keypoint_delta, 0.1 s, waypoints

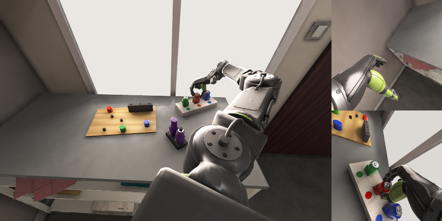R 195 479 691, -1 100 3, -85 -3 52, 32, tips 15 22 125, 24 69 125, 6 69 126, -10 40 66, -21 39 59. L -548 340 72, 0 100 0, 89 0 -46, 96, tips 15 12 123, 21 -106 124, 4 -106 125, -13 -107 122, -28 -104 102. Base. Head -63 41. Camera 571, 0 66 75, 100 0 0

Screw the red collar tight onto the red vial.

R500501499488499507514500493t500504500i500498500m500498500r500500500l500500500 L500500500501500500501500500 B500500500 E500500
